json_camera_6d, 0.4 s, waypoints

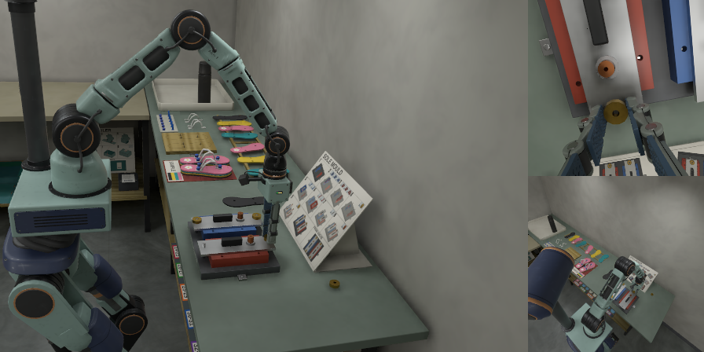R 15 163 1429, -7 91 41, -32 -41 85, 28. Base. Camera 1559, 8 -91 -41
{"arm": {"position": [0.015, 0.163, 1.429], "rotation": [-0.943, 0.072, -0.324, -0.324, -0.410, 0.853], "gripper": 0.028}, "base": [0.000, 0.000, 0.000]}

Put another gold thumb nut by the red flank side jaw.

{"arm": {"position": [0.014, 0.162, 1.429], "rotation": [-0.978, -0.147, 0.151, 0.197, -0.388, 0.900], "gripper": 0.022}, "base": [0.000, 0.000, 0.000]}
